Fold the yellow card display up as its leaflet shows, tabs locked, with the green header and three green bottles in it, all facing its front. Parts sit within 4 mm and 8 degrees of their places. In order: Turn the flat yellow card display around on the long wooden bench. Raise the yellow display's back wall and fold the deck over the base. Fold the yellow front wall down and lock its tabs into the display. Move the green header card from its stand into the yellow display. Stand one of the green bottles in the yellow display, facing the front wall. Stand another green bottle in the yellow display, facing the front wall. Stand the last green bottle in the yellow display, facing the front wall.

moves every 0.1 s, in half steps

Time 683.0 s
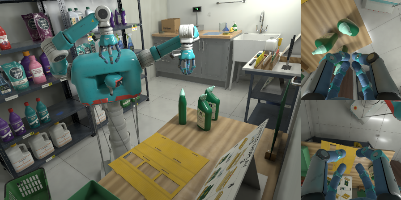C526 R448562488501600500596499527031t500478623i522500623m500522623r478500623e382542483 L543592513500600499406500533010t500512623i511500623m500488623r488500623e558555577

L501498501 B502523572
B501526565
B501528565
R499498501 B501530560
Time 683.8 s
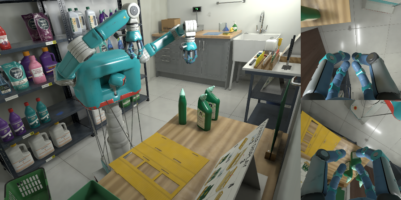C526 R475562501500600500579500561031t500478623i522500623m500522623r478500623e418542472 L555592559500600499400500496010t500512623i511500623m500488623r488500623e542555628

L500498497 B498540519
B497541512
B497542503
L497496500
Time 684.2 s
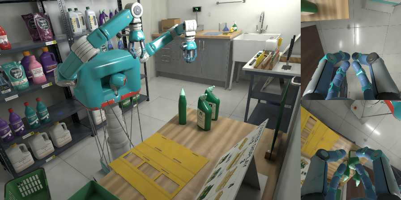C526 R478562502500600500576500564031t500478623i522500623m500522623r478500623e423542471 L555592563500600500400500492010t500512623i511500623m500488623r488500623e539555632

hold
hold
hold
hold
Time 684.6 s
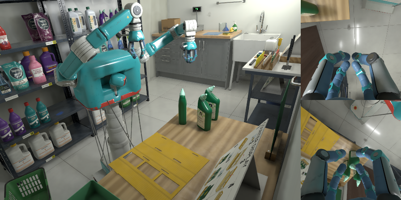C526 R478562501500600500577500564031t500478623i522500623m500522623r478500623e422542471 L555592562500600500400500492010t500512623i511500623m500488623r488500623e540555631

R499498501
hold
hold
hold
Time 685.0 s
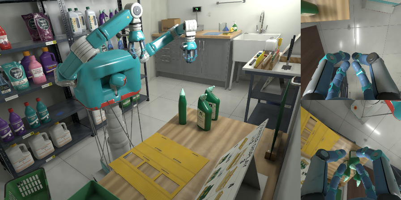C526 R478562501500600500577500564031t500478623i522500623m500522623r478500623e422542471 L555592562500600500400500492010t500512623i511500623m500488623r488500623e540555631

R503518476495510497500e487500482 L475498482497492500500 B500500500
R507542448488524492500 L451498458494480500500
R507564415481540485500 L430502428493468501500
R506576414474554477500 L417504432489456502500
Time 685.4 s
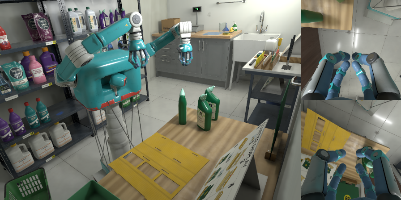C526 R480573487507599488590499544031t500478623i522500623m500522623r478500623e418545463 L544593550501600495403499474010t500512623i511500623m500488623r488500623e541552625

R499580418469564469500 L412508426486446502500
R492588408471570462500 L414514408483438505500e505470434
R485590409473572455500 L421522397481434509500e501468426
R477586421476570449500 L426526400480430510500e500472419
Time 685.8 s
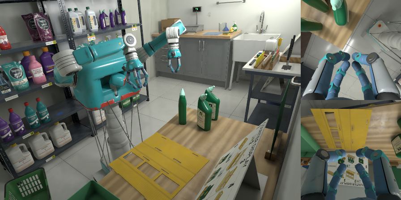C526 R478591469520591463598479502031t500478623i522500623m500522623r478500623e408551451 L528596533501599485421492439010t500512623i511500623m500488623r488500623e542546612

R470582433478566442500 L430532401478426514500e498478413
R464582436481564437500 L436538399478424517500e494482409
R458584438484560431500 L445544394478422520500e490488405
R452584444485554427500 L452550393478422523500e484492401
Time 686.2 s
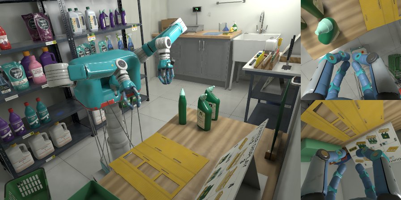C526 R469612452535567434563431464031t500478623i522500623m500522623r478500623e399560442 L512606507502595469475470408010t500512623i511500623m500488623r488500623e540542592

R445584450487548423500 L457554396476424527500
R437582454490544420500 L463558396476428527500
R430586458492538416500 L472564394477432529500
R423588462492530413500 L479566395479436530500
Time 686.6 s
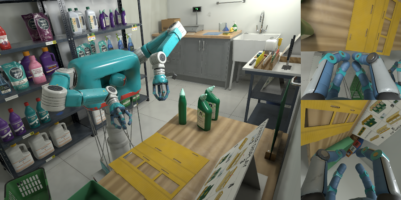C526 R455631442543536417501408460031t500478623i522500623m500522623r478500623e391583434 L504620483503589455531456416010t500512623i511500623m500488623r488500623e535544569

R415586469492522416500e438614488 L484566404480444529500
R413582476494516422500e425614500 L489564416482452525500
R417572483496510433500e405614510 L495570432485460522500
R421562487496506447500e395604521 L496578447488466519500
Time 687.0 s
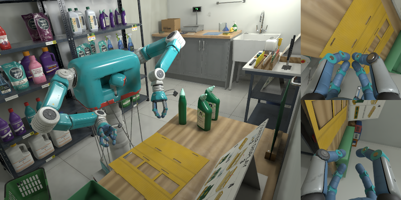C526 R436648437546509412449421466031t500478623i522500623m500522623r478500623e373608434 L502636465504584446565457437010t500512623i511500623m500488623r488500623e531556552

R440548493496502463500e412576525 L497580470491474516500
R456534496497500476500e435548521 L499578487492480512500
R475516499496500487500e465524512 L502566496
Re488510505 L500548500
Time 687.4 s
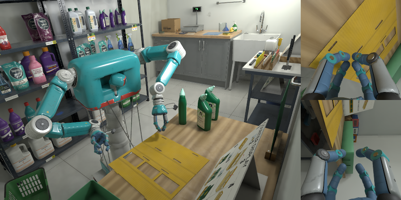C526 R428655436546500411437429468031t500478623i522500623m500522623r478500623e359620439 L501652462504582443575459447010t500512623i511500623m500488623r488500623e531570546

R499496501500500500500 L500524500
hold
L499498501
R500498500
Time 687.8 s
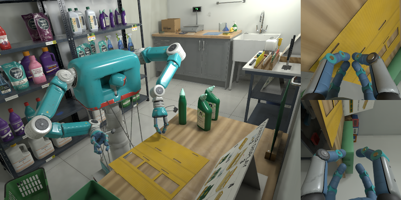C526 R428655436546500411437429467031t500478623i522500623m500522623r478500623e359620439 L501655462504582443575459447010t500512623i511500623m500488623r488500623e531572545

hold
hold
R507520493e494522511 L505510490
R516544485e486544523 L510526478
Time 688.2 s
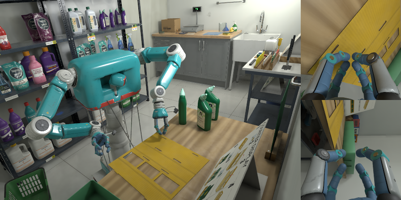C526 R429658435546500411437429467031t500478623i522500623m500522623r478500623e358622439 L502657460504582443575459447010t500512623i511500623m500488623r488500623e531573545

R519552483e484550527 L508536476
R522546480e487546528 L505536482
R528530475e495536521 L503534492
R531516469e502524514 L501526499
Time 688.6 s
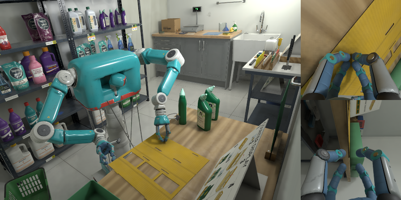C526 R434667430546500411437429468031t500478623i522500623m500522623r478500623e356632445 L503664457504582443574459447010t500512623i511500622m500489622r488500623e529580541

R530504470e502516511 L501514501500498500500i501500501
R525500474e501514510 L500512503i503500502m500497502
R515498484e500510506 Li504500503m500496503
Li505500503m500495503
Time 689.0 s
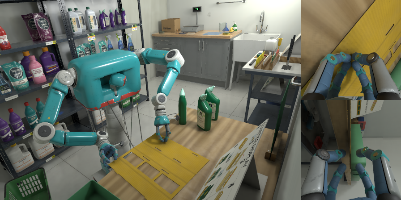C526 R440668425546500411437429467031t500478623i522500623m500522623r478500623e356635447 L504665457505582442575459448007t500512623i508500621m500492621r488500623e529581541

Li506500503m500494503
Rt500503501i496500500m500496500r504500500 Li507500503m500493503
Rt500504501i495500500m500495500r505500500 Li508500504m500492504
Rt500504500i495500500m500495500r505500500
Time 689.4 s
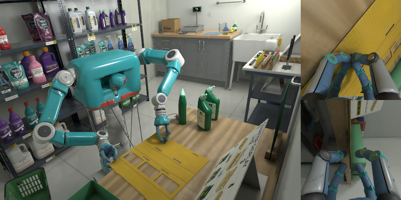C526 R440668425546500411437429467026t500480623i520500623m500520623r480500623e356635447 L504665457505582442575459448007t500512623i508500621m500492621r488500623e529581541

Rt500506500i494500500m500494500r506500500 Li509500504m500491504
Rt500506500i494500500m500494500r506500500 Li510500504m500490504
Rt500505500i494500500m500494500r506500500 Li511500505m500489505
Rt500506500i494500500m500494500r506500500
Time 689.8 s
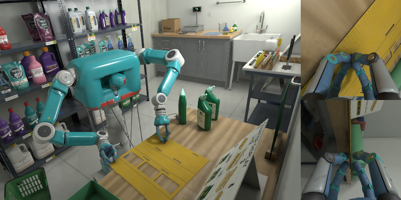C526 R440668425546500411437429467013t500487623i513500624m500513624r487500624e356635447 L504665457505582442575459448007t500512623i509500622m500491621r488500623e529581541

Rt500506500i494500500m500494500r506500500 Li512500505m500488505
Rt500506499i494500499m500494499r506500499 Li513500505m500487505
Rt500501499i494500499m500493499r507500499 Lm500487506
Rt500507496i490500495m500490495r510500495 Li514500505m500486506
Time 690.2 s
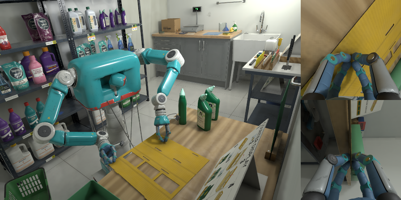C526 R439668425546500411437429467006t500490624i509500624m500509624r491500624e356635447 L504665457505582442575459448007t500512623i509500622m500491622r488500623e529581541

Rt500517489i476500483m500476483r524500483 Li515500505m500485506
Rt500526481i466500469m500466469r534500469 Li516500506m500484506
Rt500527479i465500466m500465466r535500466
Li516500506m500483506
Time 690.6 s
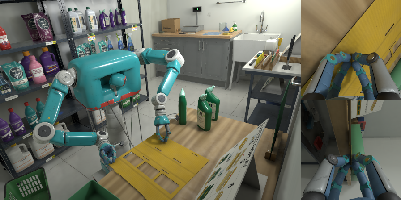C526 R440668425546500411437429467001t500493622i507500623m500507623r493500623e356635447 L503664457505582442575459448008t500512623i509500622m500491622r488500623e529581541

Rt500525480i466500468 Li517500506m500482506
hold
Li518500506m500481506
hold
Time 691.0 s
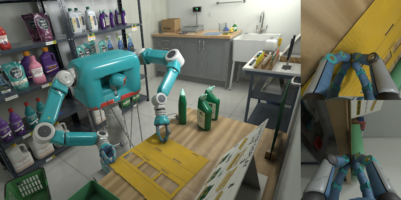C526 R440668425546500411437429468001t500493622i507500623m500507623r493500623e356635447 L503664457505582442575459448009t500512623i510500622m500490622r488500623e529581541

R500496500499500501500 Li518500506m500481506
R500486500493500507500 Li519500506m500480506
R501476501485500516500 L500516503
R503468503480500523500 Li518500506m500481506
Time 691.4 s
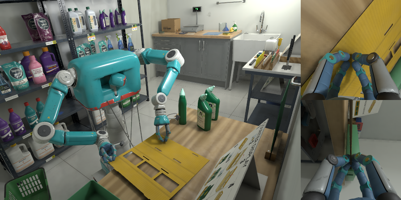C526 R440664425546496411443422474001t500493622i507500623m500507623r493500623e356634446 L503664457505581442575459448011t500512623i512500623m500488623r488500623e529581541

R503464503476500524500
R504462504476500524500e509478486
R505460506475500526500e514478485
R507462507475500526500e512480486
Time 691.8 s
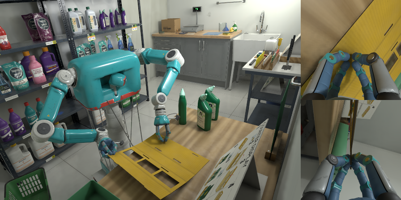C526 R441656426548489413459409490001t500493622i507500623m500507623r493500623e358630443 L503664457505581442575459448011t500512623i512500623m500488623r488500623e529581541

R508464509476500527500
R509464510476500527500
R512464511475500526500
R512464511475500526500 Li518500507m500481507
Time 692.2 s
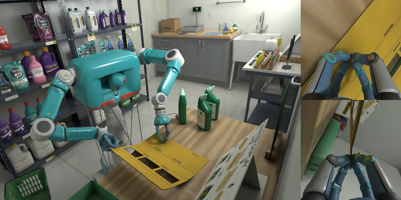C526 R443649428550483415475403505001t500493622i507500623m500507623r493500623e360626441 L503664457505581442575459448011t500512623i512500623m500488623r488500623e529581541

R514466512475500526500e516478488
R515468514475500526500
R516468515473500527500t500524481i466500467r535500466 L501520504
R518468517474500528500 Lm500480506
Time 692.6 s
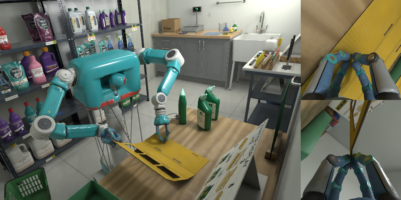C526 R446642431554477419493403524000t500493622i507500623m500507623r492500623e363622439 L503664457505581442575459448010t500512623i512500624m500489624r488500623e529581541

R519468518476500527500
R523464522473500527500e526478490
R528458528473500527500e524486494
R531458531474502528500e520496498 Lm500480505
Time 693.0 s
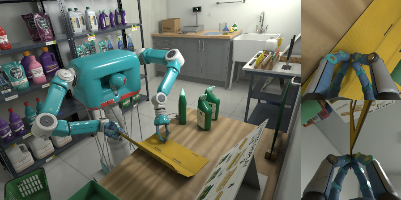C526 R452633437559473424514411543000t500493622i507500623m500507623r493500623e368618437 L503664457505581442575459448010t500512623i512500624m500489624r488500623e529581541

R534460534474502528500e526494499 Li519500505
R538462536475500526500e537488496
R539466537475500526500e543484497
R539472537473500527500e545484500
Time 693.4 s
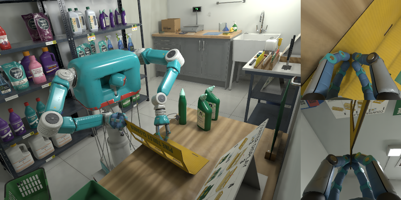C526 R459626444564471429528422557000t500493622i507500623m500507623r493500623e375616437 L503664457505581442575459448011t500512623i512500623m500488623r488500623e529581541

R542476540473500527500e541496504
R544478543475500526500e539510511
R548480548476500527500
R554486554476500524500
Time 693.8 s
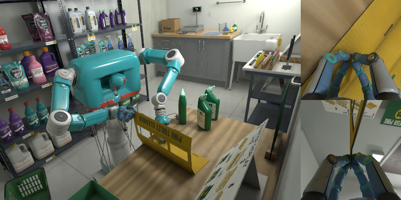C526 R470621455570471435543444571000t500493622i507500623m500507623r493500623e385616438 L503664457505581442575459448011t500512623i512500623m500488623r488500623e529581541

R556490557476502524500
R555496555478500523500e570496524
R551502551482500519500e564494523 Lm500480506
R539504540485500513500t500523482r535500465e550498522
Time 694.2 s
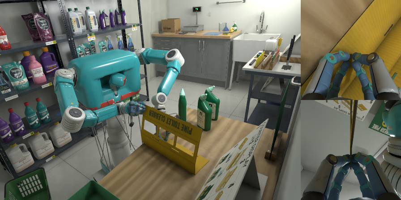C526 R482621466574473439550462578001t500493622i507500623m500507623r493500623e399616443 L503664457504581442575459448011t500512623i512500623m500488623r488500623e529581541

R525504528488500511500
R505508509490500509500
R489512491490500509500 Li519500506
R480522481489500512500
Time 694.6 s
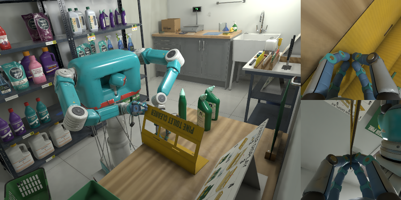C526 R484622468576473441552471580001t500493622i507500623m500507623r492500623e402615444 L503664457504581442575459448011t500512623i512500623m500488623r488500623e529581541

R476536479491500514500
R478546479494500514500t500525480i466500467r535500466
R482546483495502512500
R488530489 Lm500480507
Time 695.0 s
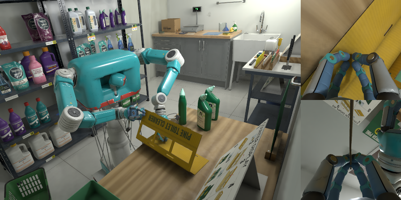C526 R480628464578475443554482582001t500493622i507500622m500507623r493500623e398614442 L503664457505581442575459448011t500512623i512500623m500488623r488500623e529581541

hold
R499498499506500497500
R500486500510500493500e503498500
R501480501510500491500e507498502
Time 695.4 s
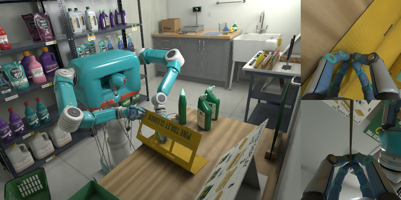C526 R480626464578474442553477582001t500493622i507500622m500507623r493500623e398614442 L503664457504581442575459448011t500512623i512500623m500488623r488500623e529581541

R503480503510500491500e508500503 Lm500480506
R501486501507500493500
hold
hold
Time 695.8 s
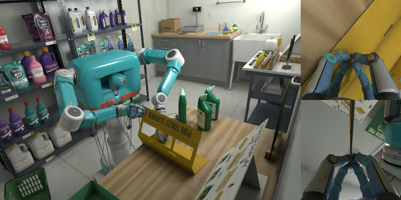C526 R480624465577474441552472581000t500493622i507500623m500507623r493500623e399614442 L503664457504581442575459448011t500512623i512500623m500488623r488500623e529581541

hold
L503490506
L505456509
L516426518e514442525
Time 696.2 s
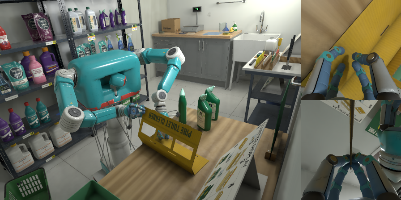C526 R481624464577474442552472581001t500493622i507500623m500507623r493500623e398614442 L504658458505582443575459448027t500512623i528500629m500472629r488500623e530578543

R499500501500502500500 L524406527i493500498m500507498e519424539
L528400531i485500495m500516495e519426545
L527402530i484500495m500516495e517434549
L519398521m500510496e509436546
